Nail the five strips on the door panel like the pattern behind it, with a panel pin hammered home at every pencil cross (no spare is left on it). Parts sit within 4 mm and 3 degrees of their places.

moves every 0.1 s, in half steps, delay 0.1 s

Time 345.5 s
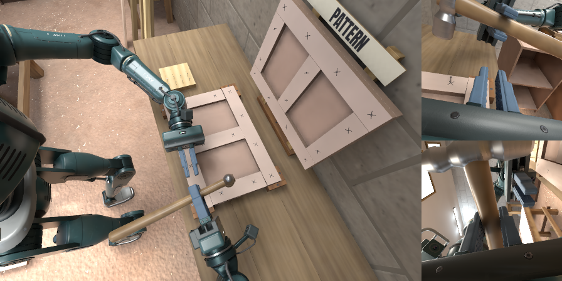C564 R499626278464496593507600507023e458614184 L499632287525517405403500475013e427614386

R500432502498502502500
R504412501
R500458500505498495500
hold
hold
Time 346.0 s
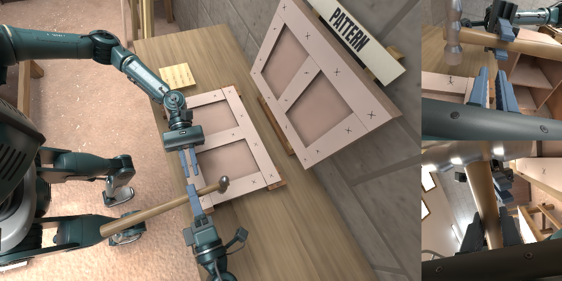C564 R499622278466500594502600501023e458610181 L499632287525517405403500475013e427614386

R493436479520492487500
R491408464529488480500
R508554497491502507500
R522694533455514536500
R505548509492502511500
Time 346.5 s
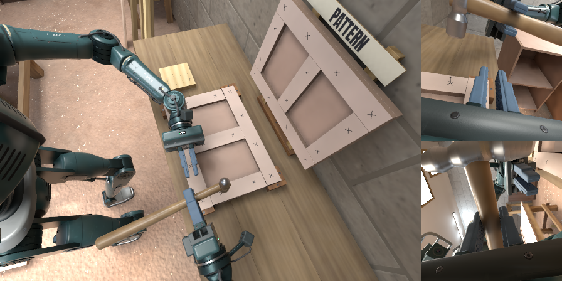C564 R500631278466502594496600496023e459613183 L499632287525517405403500475013e427614386

R482350471536490471500e494464471
R493460491505498491500e500480486
R514652528462512527500
R507550509491502509500
R484346471539488469500
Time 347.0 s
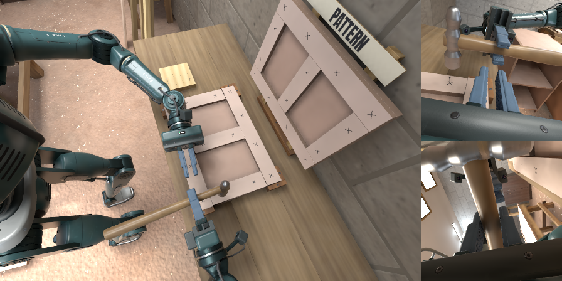C564 R501634278467502594495600496024e459613183 L499632287525517405403500475013e427614386

R491458491505498491500
R512660528460512529500
R505550509493502509500
R484346471539488469500e495466475
R493460493507498491500e501482490
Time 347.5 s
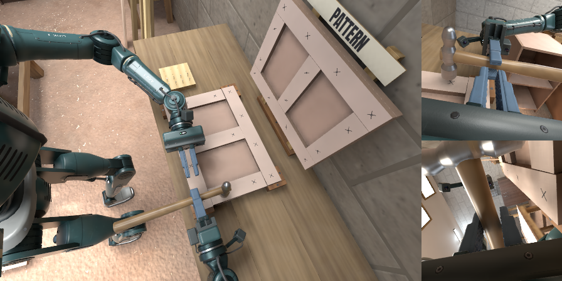C564 R500624276465496593501600505023e458610181 L499632287525517405403500475013e427614386

R514658530460512529500
R505548509490502511500
R482346469538488471500
R493460491507498491500
R514652528462510527500
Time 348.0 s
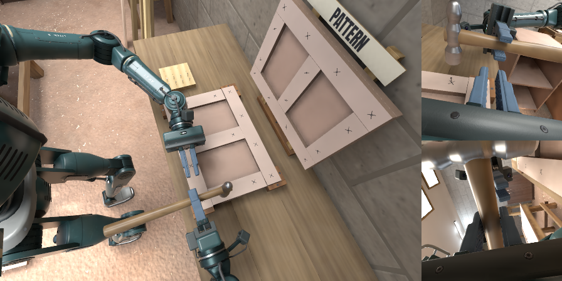C564 R498614274463493592507599511023e458610181 L498632287525517405403500475013e427614386

R505552509490502511500
R482346471538488471500
R491450491510498489500
R516652531460512529500e510528528
R518604529466510528500e510510516
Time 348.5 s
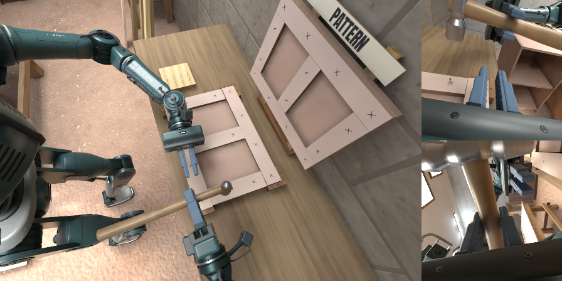C564 R499625276465499594501600501023e459613183 L498632287525517405403500475013e427614386

R504426503500502500500e503464480
R493402491507500493500
R497456495
hold
hold
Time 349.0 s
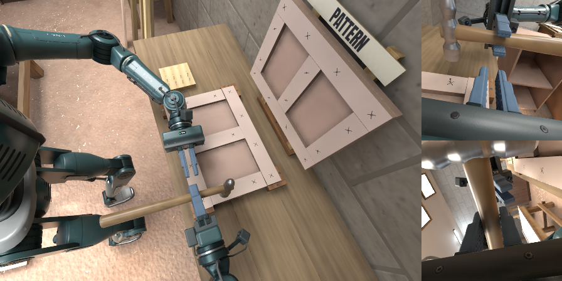C564 R500621278468503595496600495023e459608180 L499632287525517405403500475013e427614386

R484442488518488486500
R476420483527482482500
R499560510490494511500
R521694535454508540500
R505552509490502511500
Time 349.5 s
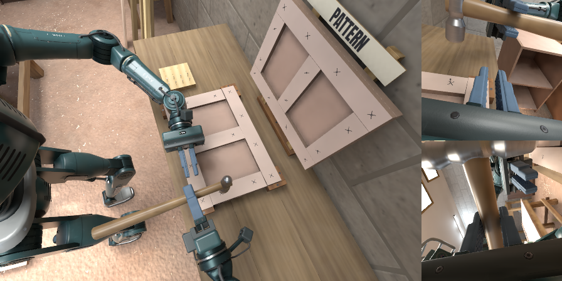C564 R499626278462503593493600494023e461612185 L498632287525517405403500475013e427614386

R482352473537492467500
R491462491505500493500
R516648527464510529500
R507550509490502511500
R482352473537490469500e492462469
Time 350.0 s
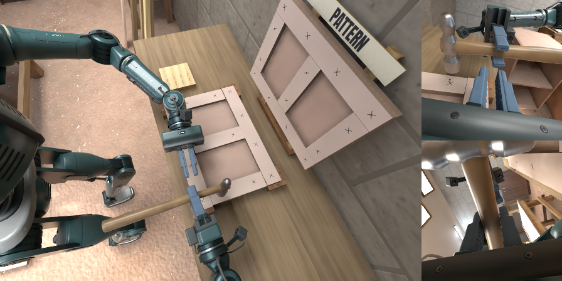C564 R501634280464506593487599489025e460612184 L499632287525517405403500475013e427614386

R491462491507498491500e500484488
R516652529463508531500e515534536
R507546509492502511500
R480350471537492469500
R490458488507498491500
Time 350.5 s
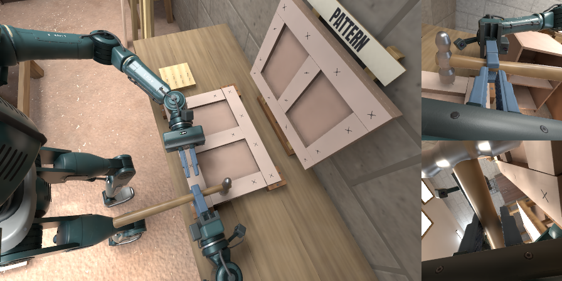C564 R500624278463501593493600496024e460609181 L499632287525517405403500475013e427614386

R514648526464508529500
R507546509494500511500
R482354473537490469500
R491460491505498491500
R516650529462510527500
